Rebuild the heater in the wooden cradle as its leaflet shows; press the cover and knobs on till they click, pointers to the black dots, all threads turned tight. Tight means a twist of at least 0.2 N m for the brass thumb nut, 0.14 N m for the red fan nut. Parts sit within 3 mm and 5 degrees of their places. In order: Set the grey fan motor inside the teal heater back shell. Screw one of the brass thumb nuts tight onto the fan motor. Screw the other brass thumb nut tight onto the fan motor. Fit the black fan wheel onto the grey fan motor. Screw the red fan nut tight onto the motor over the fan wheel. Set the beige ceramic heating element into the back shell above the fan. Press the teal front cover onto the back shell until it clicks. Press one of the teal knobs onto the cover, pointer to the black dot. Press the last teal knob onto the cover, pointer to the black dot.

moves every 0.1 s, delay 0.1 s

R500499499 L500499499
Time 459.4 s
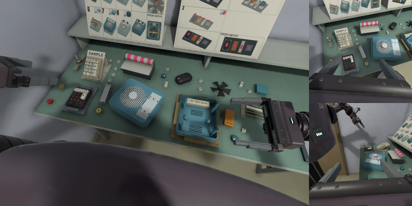C561 R554586285404521519519495598110e622570192 L415579321531576558585505447110e382552212

R500497499 L500497499
R500491499e500491500 L500491499e500491500
R500483499e500482500 L500483499e500483499
R499477499e500479500 L499477499e500479500
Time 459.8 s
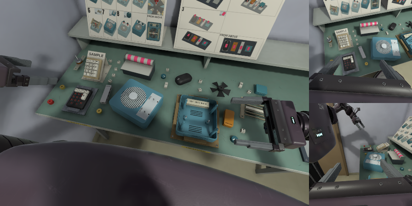C561 R554585285404521519519495598110e622570192 L415578321531576558585505447110e382552212

R499476498e499482500 L499476498e499480501
R500476498e499481500 L500476499e499479501
R500478499e500478500 L500478499e500478500
R500478499e500478500 L500478499e500478499
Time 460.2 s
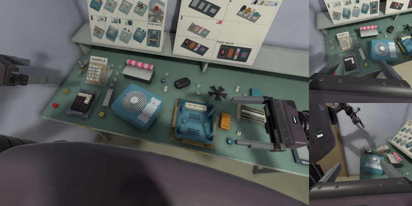C561 R554584285404521519519495598110e622570192 L415577321531576557585505447110e382552213

R500479499e500479500 L500478499e500479500
R500483499e500478500 L500483499e501481499
R500491499e501482500 L500491499e502486497
hold
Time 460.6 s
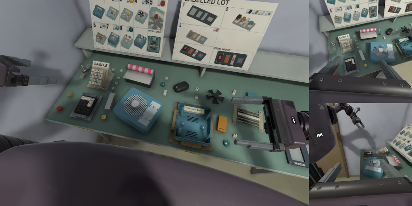C561 R554585285404521519519495598110e622571192 L415578321531576557585505447110e382553213

R500499499 L500499498
hold
hold
L498500501500500501460
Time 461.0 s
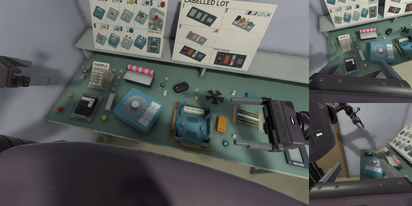C561 R554586285404521519519496598110e622569192 L415578321531576557585505447110e382552212

L493507508501497504460
L487517517501494507460
L479526526501492511500
L473531533502490514466
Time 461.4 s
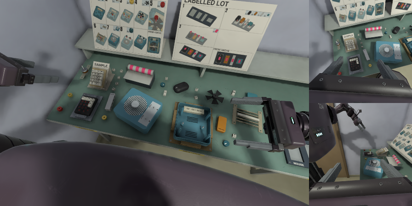C561 R554586285404521519519495598110e622570192 L411584327522577560587512452089e381550215

L471533536503488515500e487492529
L471534537504488515500e487494536
L471533536504488516500e489493538
L472531533505489515500e490495538
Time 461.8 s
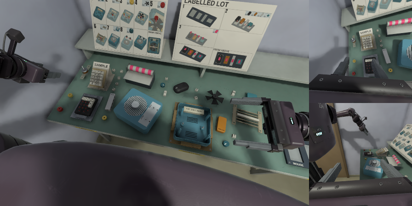C561 R554586285404521519519495598110e622569192 L398599343494577564589533468062e376547227

L478525526504491512500e494499532
L485516517503494509500e495501524
L493507508502497505500
hold
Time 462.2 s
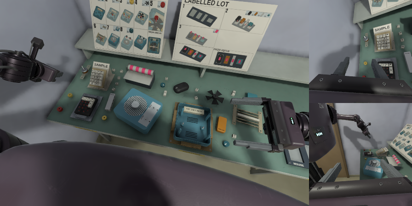C561 R554586285404521519519495598110e622570191 L390609353474571565585549480062e373546241

hold
hold
hold
hold
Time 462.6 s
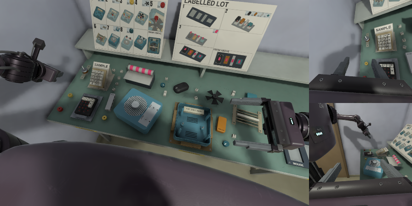C561 R554586285404521519519495598110e622569192 L390609354474571566585549480062e373546242

hold
L500498499
hold
hold
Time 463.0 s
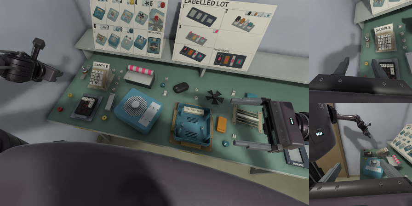C561 R554586285404521519519495598110e622569191 L390609354474571566585549480062e373546242

hold
B501504495
B506514481
B512527464
B517538450
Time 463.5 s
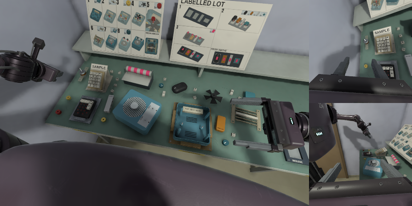C560 R553586286404521519519495598110e620569194 L389608354474570566585550481062e371546244

B519543444
B519541446
B515533456
B509520473
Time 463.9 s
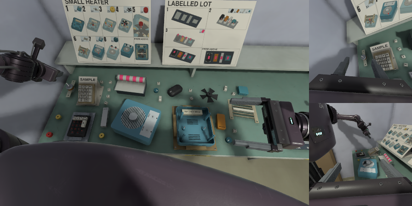C561 R554586285404522519519496598110e626569192 L390610354475571565585549480062e376546238

hold
hold
L503497496501500500500
hold
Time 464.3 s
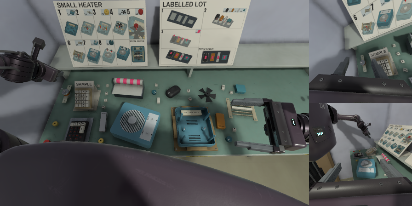C561 R554586285404521519519495598110e621570192 L390608354474570566585550481062e372546242

hold
L497502502
hold
hold
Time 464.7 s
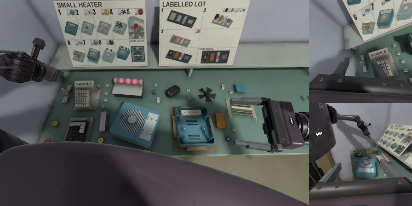C561 R554586285404521519519496598110e622569191 L390609354474571566585549480062e373546241

hold
hold
L493512503496499496500
L485526508492499492500
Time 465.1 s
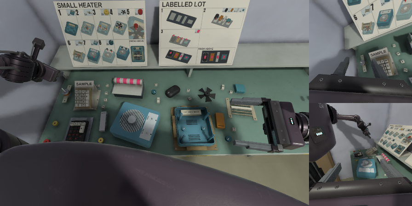C561 R554586285404521519519495598110e622570192 L389610354475571566585548480062e372546242

L479538511489498489500
L474546512486497487500
L472549513485497486500
L473548513484497486500
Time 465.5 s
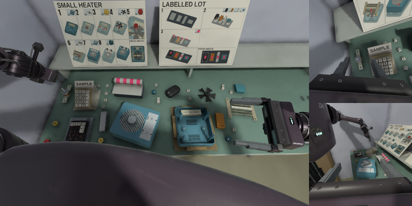C561 R554586285404521519519495598110e622569192 L379628359487586550593528476062e372547252

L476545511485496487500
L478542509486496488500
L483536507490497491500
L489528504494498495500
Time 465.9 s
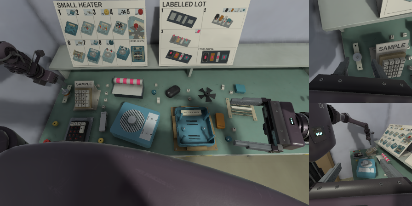C561 R554586285404521519519496598110e622570191 L369650365504596528598502478062e378553277

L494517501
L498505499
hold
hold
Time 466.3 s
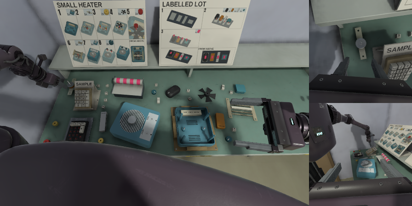C561 R554586285404521519519495598110e622570191 L367655365506597526598500479062e380555281

L501498502501502500500
L504496514505509498500
L506494527510515496500
L507496530511516496500
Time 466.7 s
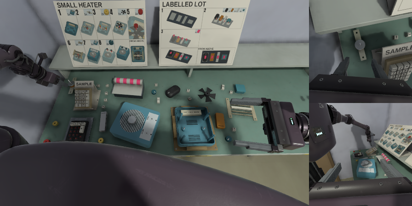C561 R554586285404521519519495598110e622570191 L368654372512594532594499467062e381556284

L506500527509513497500
L504500516505507499500
hold
hold
